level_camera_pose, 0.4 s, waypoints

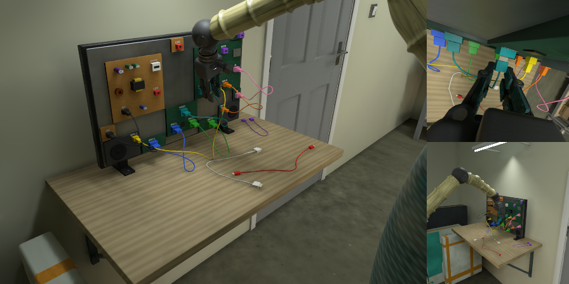R -3 369 1118, 8 92 38, 71 -32 63, 23. Camera 589, 1 45 89, 100 -1 0
R499592530508592538571468563023

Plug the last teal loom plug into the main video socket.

R498592532506593537570469564000
